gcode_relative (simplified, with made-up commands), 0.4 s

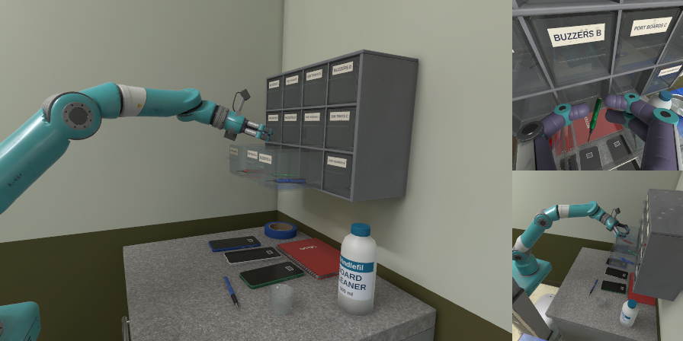R 205 -628 343, -24 -91 -34, -97 23 5, 15, tips 0 -16 108, 10 14 109, -10 14 109. Camera -521 -312 372, 92 -35 -15, -35 -94 2

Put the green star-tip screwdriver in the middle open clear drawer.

G91 G1 X-1.3 Y16.2 Z19.2 A0.0 B0.0 C0.0 S21.5
M100 (index) 0.0 1.0 0.0
M100 (middle) 0.0 0.9 0.0
